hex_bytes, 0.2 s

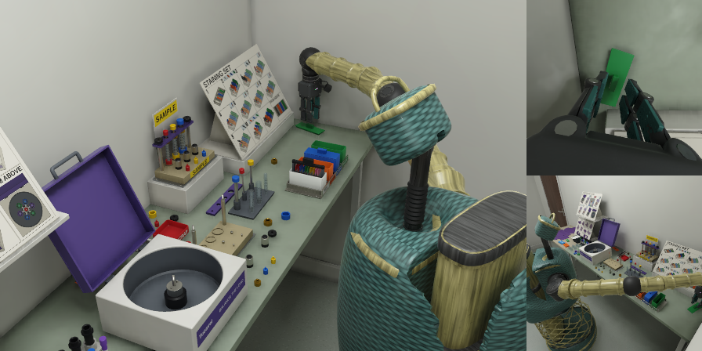R 160 1058 2208, 0 100 -1, -66 0 -76, 31. Base. Camera 1922, -1 52 86, 100 2 0

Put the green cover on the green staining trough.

8007F9875800800800B83800800800
